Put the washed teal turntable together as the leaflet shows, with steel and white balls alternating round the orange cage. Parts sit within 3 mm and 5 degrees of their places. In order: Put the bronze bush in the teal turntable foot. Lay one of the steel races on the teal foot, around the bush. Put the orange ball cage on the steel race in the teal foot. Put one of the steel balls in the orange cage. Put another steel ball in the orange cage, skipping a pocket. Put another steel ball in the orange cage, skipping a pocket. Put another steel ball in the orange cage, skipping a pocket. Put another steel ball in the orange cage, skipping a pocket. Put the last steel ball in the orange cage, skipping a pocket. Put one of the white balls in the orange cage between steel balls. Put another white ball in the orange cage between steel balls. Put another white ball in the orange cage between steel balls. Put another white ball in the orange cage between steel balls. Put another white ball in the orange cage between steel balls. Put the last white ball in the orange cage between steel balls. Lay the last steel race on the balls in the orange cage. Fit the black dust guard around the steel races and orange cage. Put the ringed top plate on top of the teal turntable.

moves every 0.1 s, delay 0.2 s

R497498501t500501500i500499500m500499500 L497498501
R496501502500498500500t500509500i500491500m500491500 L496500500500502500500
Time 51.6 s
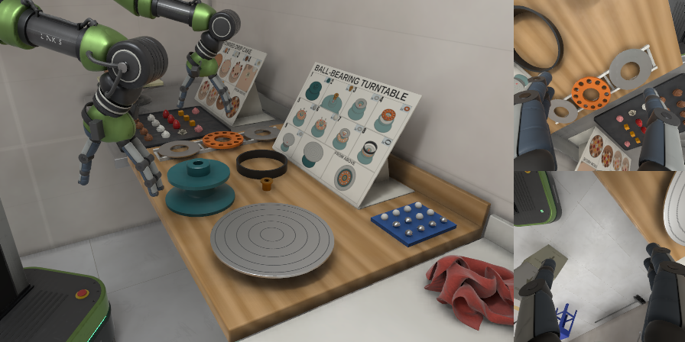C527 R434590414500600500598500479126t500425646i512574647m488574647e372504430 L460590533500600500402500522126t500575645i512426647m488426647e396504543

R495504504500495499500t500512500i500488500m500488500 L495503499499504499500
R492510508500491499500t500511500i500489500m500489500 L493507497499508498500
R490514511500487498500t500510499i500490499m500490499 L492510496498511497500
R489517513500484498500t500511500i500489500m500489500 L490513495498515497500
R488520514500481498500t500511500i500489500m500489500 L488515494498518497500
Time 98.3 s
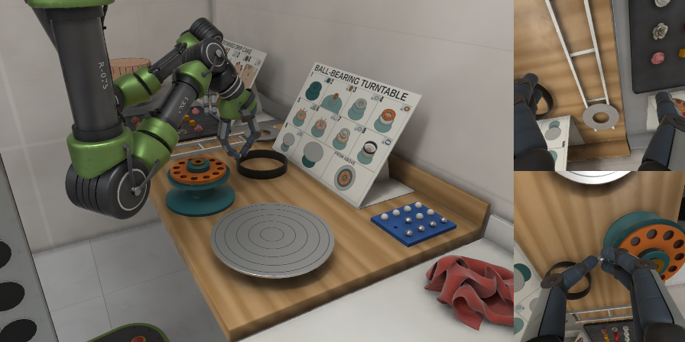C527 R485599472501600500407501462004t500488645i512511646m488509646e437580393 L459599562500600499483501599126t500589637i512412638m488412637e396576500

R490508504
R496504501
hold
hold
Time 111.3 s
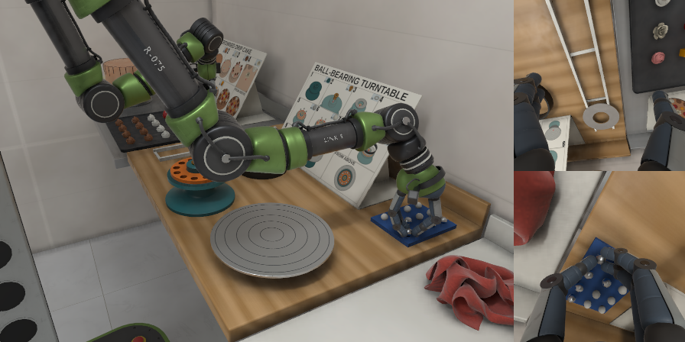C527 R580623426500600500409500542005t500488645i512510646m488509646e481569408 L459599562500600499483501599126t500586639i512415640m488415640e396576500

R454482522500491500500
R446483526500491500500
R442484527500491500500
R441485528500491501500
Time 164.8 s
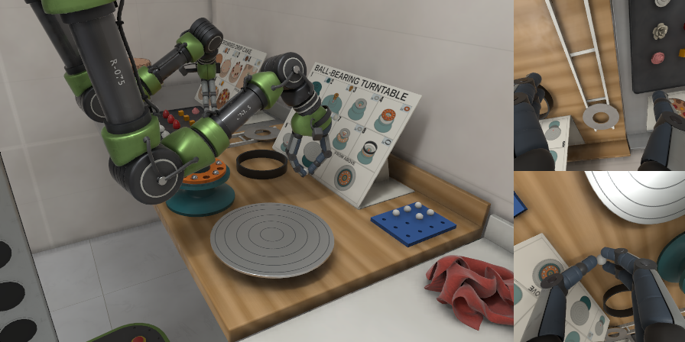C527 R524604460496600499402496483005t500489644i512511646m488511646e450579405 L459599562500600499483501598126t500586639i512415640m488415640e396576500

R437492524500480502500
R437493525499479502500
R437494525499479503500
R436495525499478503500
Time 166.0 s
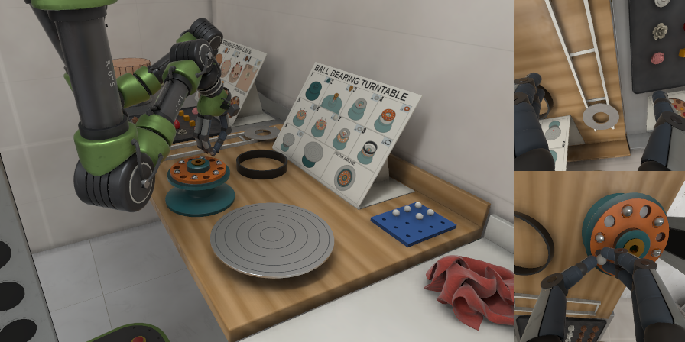C527 R470602481494599492435490425005t500489644i512511646m488511646e439580397 L459599562500600499483501599126t500586639i512415640m488415640e396576500

hold
hold
hold
hold
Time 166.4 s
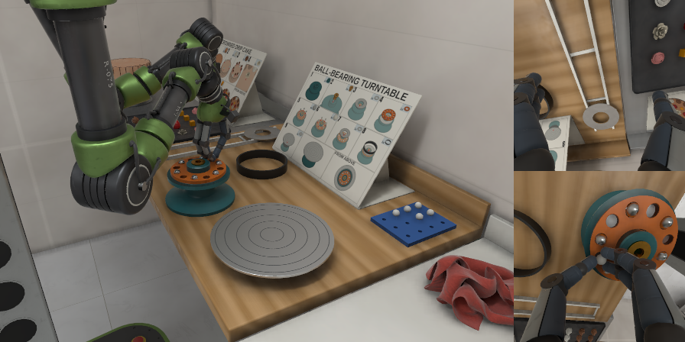C527 R470606481494600493436490424005t500488644i512510647m488511646e438580395 L459599562500600499483501599126t500586639i512415640m488415640e396576500

Rt500505498i500493497
hold
hold
hold
hold
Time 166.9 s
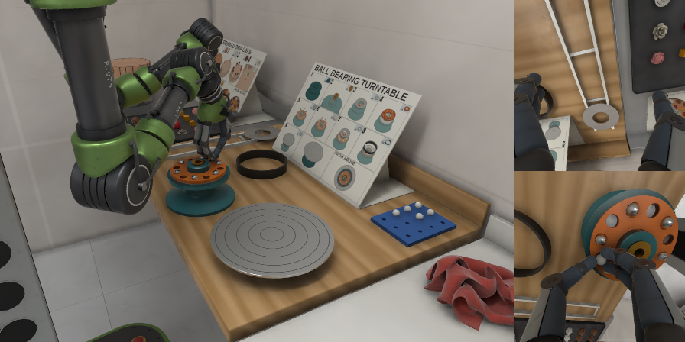C527 R470606481494600493436490424005t500488644i512510646m488511646e438580395 L459599562500600499483501598126t500586639i512415640m488415640e396576500

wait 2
Rt500503499i500497499m500498499
Rt500501500i500499500m500499500
Rt500499500i500502500m500502500
Rt500497500i500503500m500503500
Rt500496500i500504500m500504500
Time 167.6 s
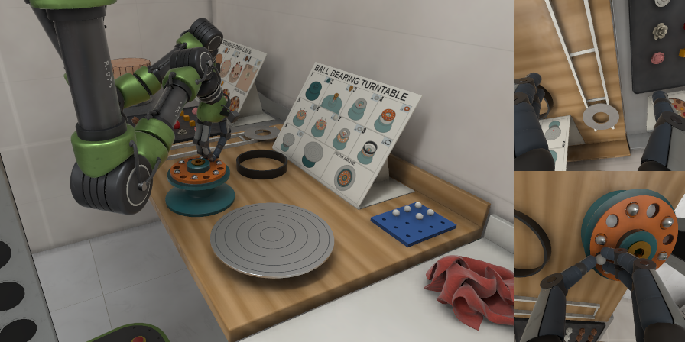C527 R470606481494600493436490424006t500487645i512511647m488511646e438580395 L459599562500600499483501599126t500586639i512415640m488415640e396576500

Ri500503500
Ri500504500m500503500
Rt500498500
R499496499
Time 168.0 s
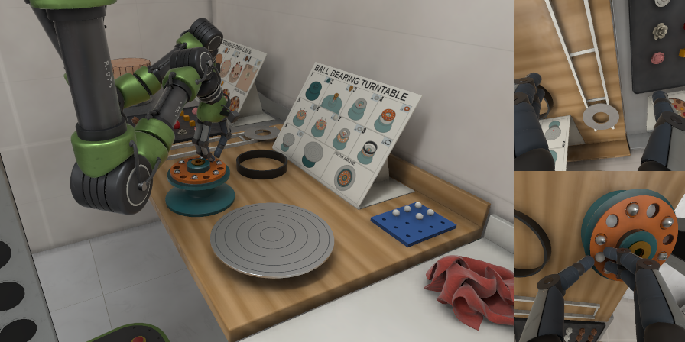C527 R470606481494600493436490424014t500484645i512515647m488515646e438580395 L459599562500600499483501599126t500586639i512415640m488415640e396576500

R499489499m500501501
R502484498500501500500
R506484497500504500500
R517488494500510500500
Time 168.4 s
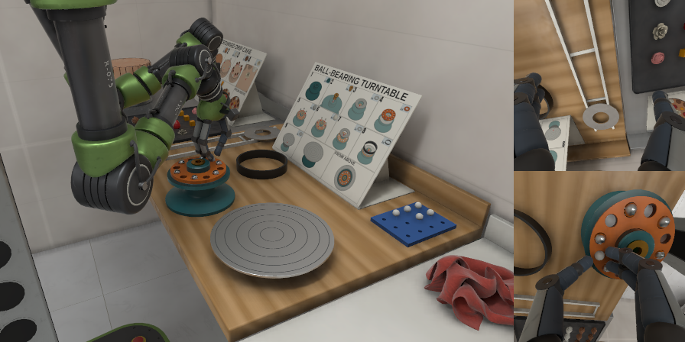C527 R470604481494600493436490424018t500482645i512517647m488517646e438580396 L459599562500600499483501599126t500586639i512415640m488415640e396576500

R532491489501515499500
R547495483501519499500
R556498480501521498500
R561500478500521498500
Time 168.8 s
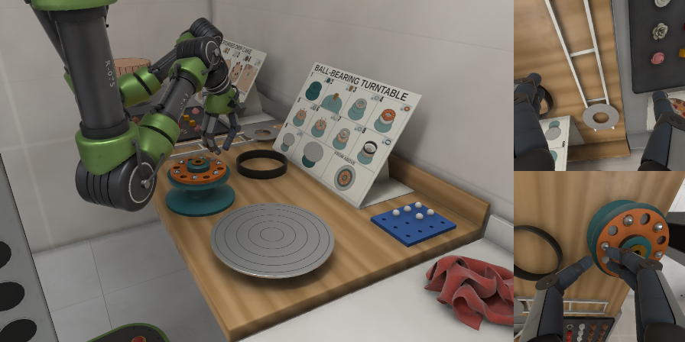C527 R477600479493600494427491433018t500482645i512517647m488517647e439580398 L459599562500600499483501599126t500586639i512415640m488415640e396576500

R563502478500520498500
R564503478500520498500
R563504478500520498500
R563504478501520497500
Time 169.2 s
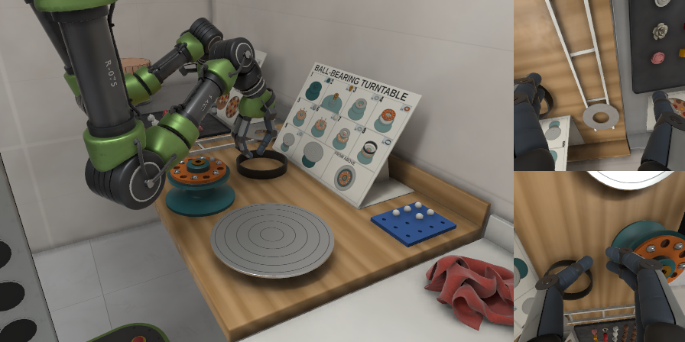C527 R499600472493600497412492453018t500482645i512517647m488517647e442580401 L459599562500600499483501599126t500586639i512415640m488415640e396576500

R563505478500519497500
R563506478500519497500
R563507479500519498500
R563508478500519498500
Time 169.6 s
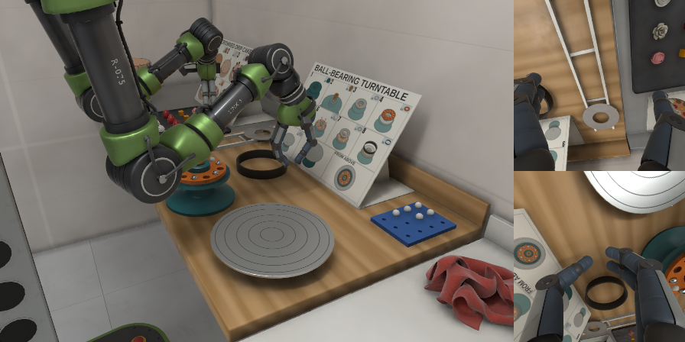C527 R521602464494600499403494476018t500482645i512517647m488517647e449579405 L459599562500600499483501599126t500586639i512415640m488415640e396576500

R563508479500519498500
R563509479500519497500
R563510479500519497500
R562512479500520497500
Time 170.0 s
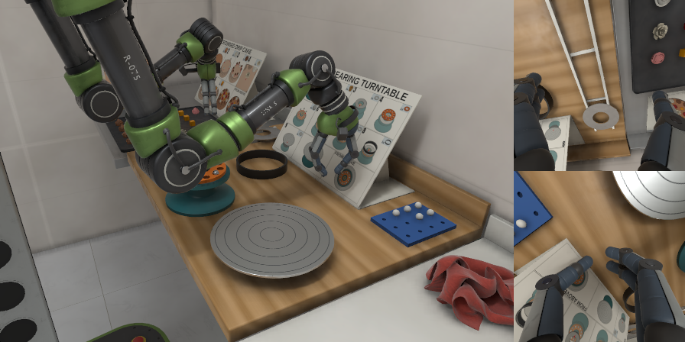C527 R544605457495600500400495499018t500482645i512517647m488517647e459576410 L459599562500600499483501599126t500586639i512415640m488415640e396576500

R562514479499520497500
R558518480499521497500
R552522482499520497500
R539524487499517498500
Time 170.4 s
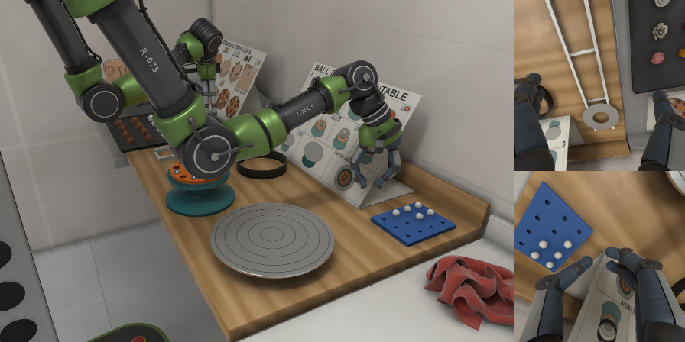C527 R566610450497600501403497523018t500482645i512517647m488517647e473571414 L459599562500600499483501599126t500586639i512415640m488415640e396576500

R523523492500512498500
R509518497500507498500
hold
hold
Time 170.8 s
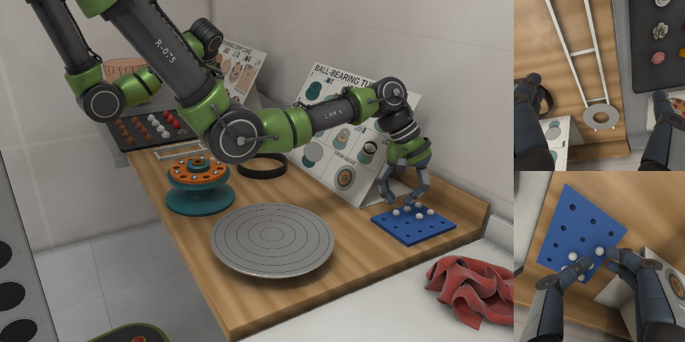C527 R579618445499600500409499541018t500482645i512517647m488517647e485565416 L459599562500600499483501599126t500586639i512415640m488415640e396576500

R499500500
hold
hold
hold
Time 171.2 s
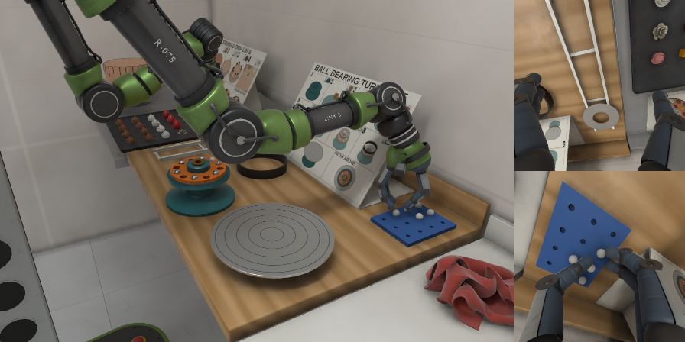C527 R579620445500600500409500543018t500482645i512517647m488517647e485565416 L459599562500600499483501599126t500586639i512415640m488415640e396576500

R499499500
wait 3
R498505500
R498510501
R498514501
R499513501
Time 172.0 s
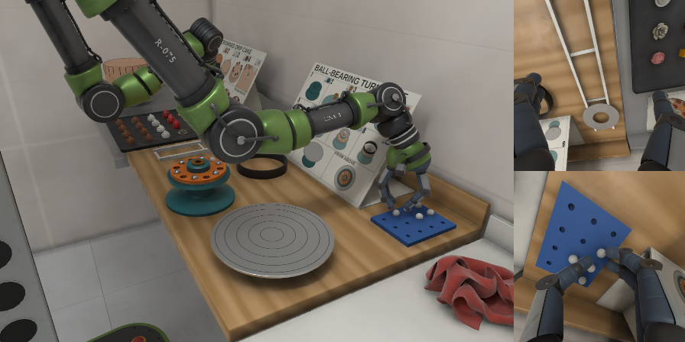C527 R580620445500600500409500543018t500482645i512517647m488517647e485564416 L459599562500600499483501598126t500586639i512415640m488415640e396576500

R499509500
R499504500500500500500
Rm500501500
hold
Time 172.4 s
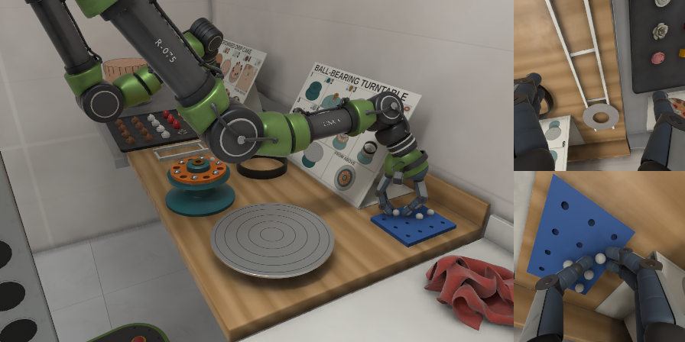C527 R579625446500600500409500543018t500482645i512517647m488517647e485564417 L459599562500600499483501599126t500586639i512415640m488415640e396576500

hold
Rt500504500i500495500m500495500
hold
Rm500501500
Rt500504500i500495500m500503500
Ri500495500m500503500
